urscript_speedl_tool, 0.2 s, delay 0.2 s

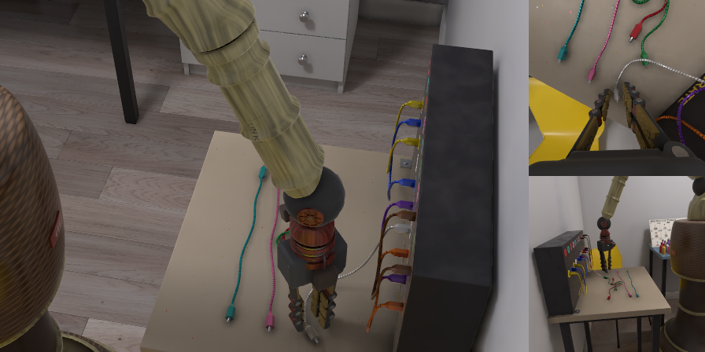R 63 1078 711, 1 100 -2, 90 0 43, 26. Camera 1878, -1 73 69, 100 1 0

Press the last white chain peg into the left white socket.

speedl(in_tool([0.000, 0.001, 0.045, 0.00, 0.00, 0.00]), a=5)
rq_move(210)
